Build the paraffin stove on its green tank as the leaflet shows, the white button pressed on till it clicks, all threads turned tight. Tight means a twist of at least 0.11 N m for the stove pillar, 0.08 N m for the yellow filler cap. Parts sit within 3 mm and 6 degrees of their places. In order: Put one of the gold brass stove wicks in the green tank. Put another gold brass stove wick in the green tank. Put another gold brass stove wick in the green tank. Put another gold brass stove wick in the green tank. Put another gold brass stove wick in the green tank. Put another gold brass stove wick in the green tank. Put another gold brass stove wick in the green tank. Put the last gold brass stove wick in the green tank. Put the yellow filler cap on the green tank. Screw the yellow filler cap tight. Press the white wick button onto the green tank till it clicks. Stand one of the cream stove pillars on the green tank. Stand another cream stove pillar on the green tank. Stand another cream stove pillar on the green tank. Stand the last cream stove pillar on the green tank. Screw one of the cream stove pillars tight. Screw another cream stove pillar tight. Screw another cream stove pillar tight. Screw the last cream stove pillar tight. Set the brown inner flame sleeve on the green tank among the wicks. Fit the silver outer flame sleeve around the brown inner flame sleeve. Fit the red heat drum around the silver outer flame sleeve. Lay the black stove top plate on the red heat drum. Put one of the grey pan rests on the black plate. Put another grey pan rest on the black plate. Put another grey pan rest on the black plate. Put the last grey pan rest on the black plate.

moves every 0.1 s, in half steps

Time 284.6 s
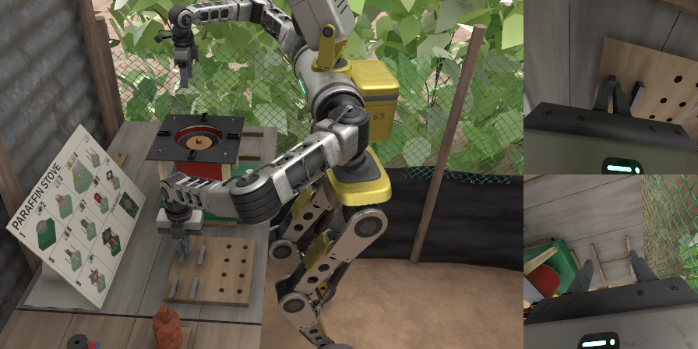C537 R436680617500600500508500600064e496632656 L446735475500600500600500493009e494650430

L500450500e505468491
L499424502
L501406503
L501396506
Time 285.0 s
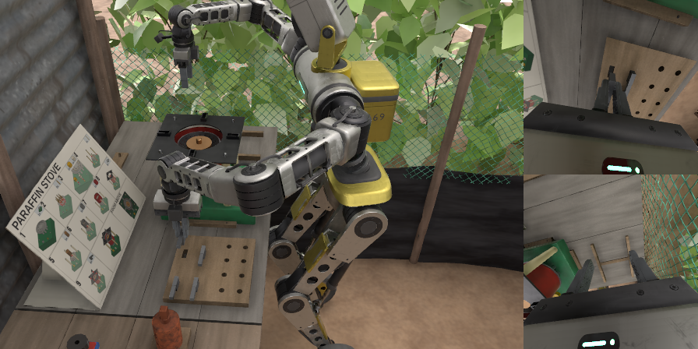C537 R436680617500600500508500600064e496633656 L446717476500600500600500493009e495642428

L501396510
L501398514
L502400520
L503400525e498450511
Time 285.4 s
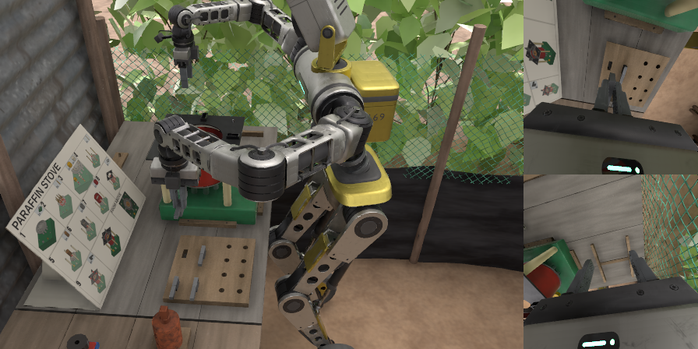C537 R436680617500600500508500600064e496633656 L447695479500600500600500493009e497633428

L503402533
L504406543
L505414553
L505422564
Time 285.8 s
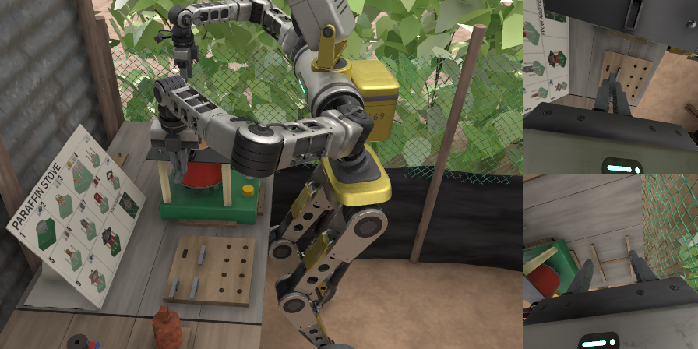C537 R436680617500600500508500600064e496632656 L448675489500600500600500493009e494624433

L507432577
L508448587
L508462594
L510478598e469472570
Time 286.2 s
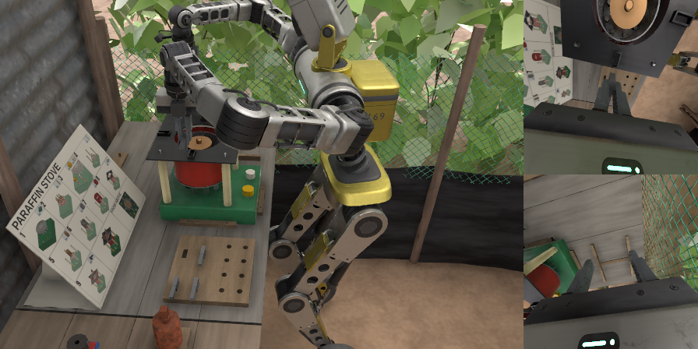C537 R436680617500600500508500600064e496632656 L449665506500600500600500493009e487617445

L508490601
L510500602
L509506604
L510510602
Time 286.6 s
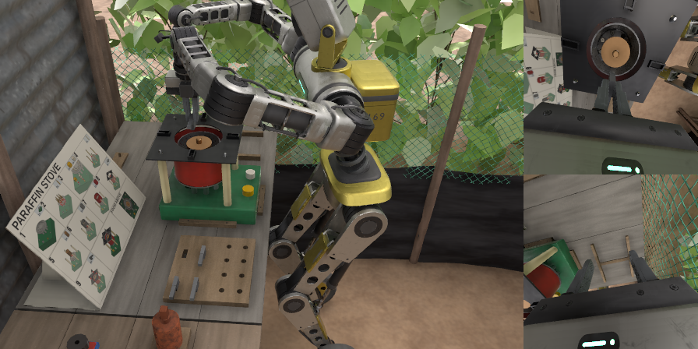C537 R436680617500600500508500600064e496632656 L452665531500600500600500493009e481613463

L510510602
L508512601
L509514600
L508516590
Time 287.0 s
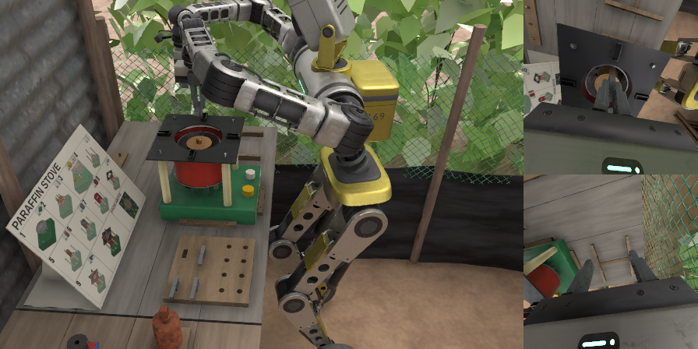C537 R436680617500600500508500600064e496632656 L454668553501600500600499493009e478614482

L507518577
L505520550
L501520524
L499512509
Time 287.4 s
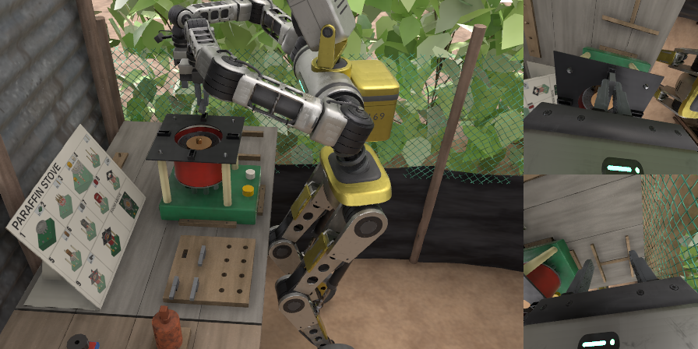C537 R436680617500600500508500600064e496632656 L455672562500600500600500493009e477617493

hold
hold
hold
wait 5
L501508498
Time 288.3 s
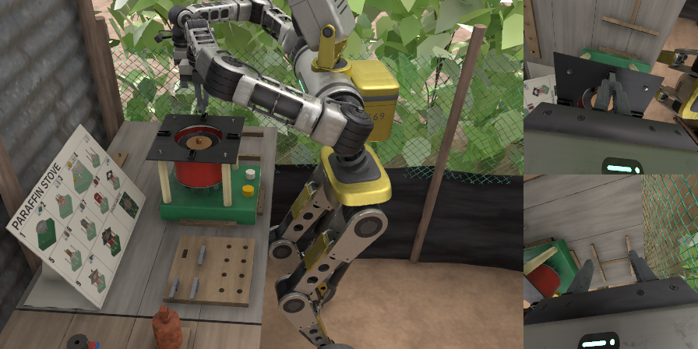C537 R436680617500600500508500600064e496632656 L455672562500600500600500493009e477617494

L502518497502500501500
L502520497
L501518498
L500516500
